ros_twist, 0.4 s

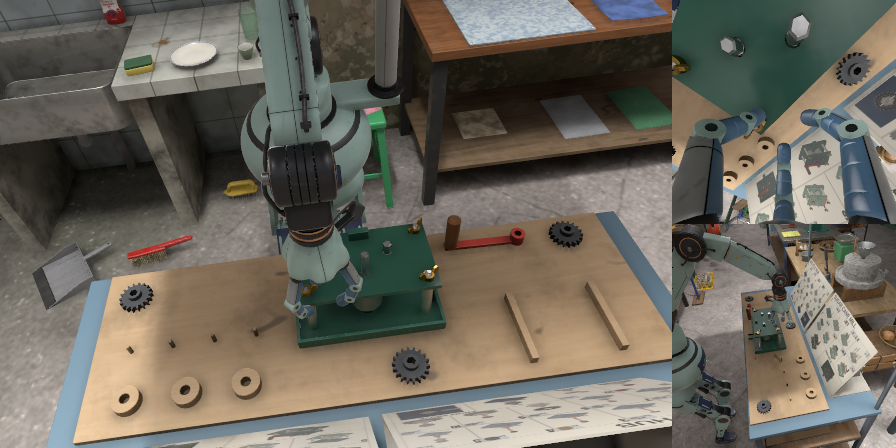R 511 -1 155, 1 -1 -100, 98 21 0, 47, tips 0 -33 147, 26 15 147, -26 15 146. Base. Camera 954 20 795, -68 2 -74, 11 99 -8

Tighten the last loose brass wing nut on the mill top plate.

twist: {linear: {x: 0.037, y: -0.068, z: 0.000}, angular: {x: 0.00, y: 0.00, z: 0.00}}
gripper: {position: 0.043}
thumb: {thumb_x: 0.000, thumb_y: 0.006, thumb_z: 0.000}
index: {index_x: 0.000, index_y: 0.000, index_z: 0.000}
middle: {middle_x: 0.000, middle_y: 0.000, middle_z: 0.000}
cmd_vel: {linear: {x: 0.000, y: 0.000}, angular: {z: 0.000}}
